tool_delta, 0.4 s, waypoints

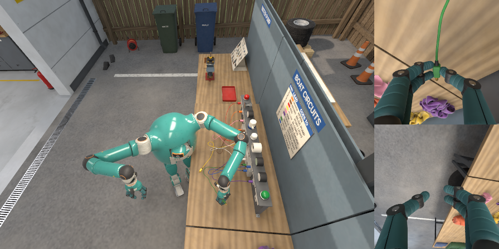R -357 1042 301, 1 97 -22, 99 2 14, 28, tips 0 -23 145, 12 22 147, -12 22 147. L 164 1276 329, 6 97 -22, 83 7 55, 9, tips 0 13 145, 12 -13 146, -12 -12 146. Base. Camera 2197, -5 78 62, 100 7 0

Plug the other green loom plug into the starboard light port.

R500500500t500501500i500500500m500500500 L445573459488496435491t500482491i500515494m500517493 B500500500
